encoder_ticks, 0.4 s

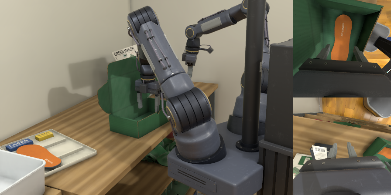R joints 27 27 25 88 -35 62 -26, 517 -329 151, 13 0 -99, -57 82 -7, 33. L joints -28 51 3 85 -25 57 149, 488 -19 76, 3 2 -100, -97 -24 -3, 77. Torso joints 515. Base. Camera -586 941 578, 71 -63 -30, -67 -74 -4
2359,2356,2338,3048,1653,2749,1747,33,1735,2624,2078,3010,1760,2694,3748,77,515,0,0,2048

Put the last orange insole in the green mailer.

2359,2358,2337,3049,1652,2747,1748,33,1830,2490,2143,3126,1718,2713,3479,77,516,0,0,2048
